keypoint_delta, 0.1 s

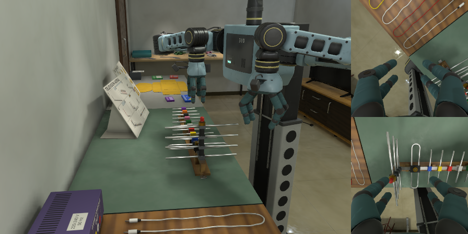R 75 288 1071, 0 100 -1, -9 1 100, 79, tips 19 -48 131, 19 48 131, -19 48 131, -19 -48 131. L 232 268 739, 0 100 0, -82 0 57, 50, tips 19 33 131, 19 -33 131, -19 -33 131, -19 33 131. Base. Camera 579, 0 33 94, 100 1 0

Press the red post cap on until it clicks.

R488491540501501498500499507t500500500i500500500m500500500r500500500 L500500500504500497497500503i500500500m500500500r500500500 B500500500
